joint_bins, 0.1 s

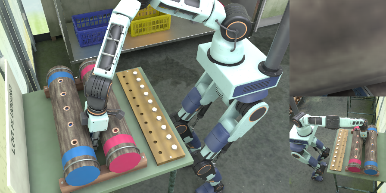R joints -156 -68 -125 90 -76 51 59, 623 108 24, 21 0 -98, 0 100 0, 11. Torso joints 357. Base. Camera 646 746 887, -24 -66 -71, -94 34 0

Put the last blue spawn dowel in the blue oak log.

128 128 130 127 132 131 125 17 128 128 128 128
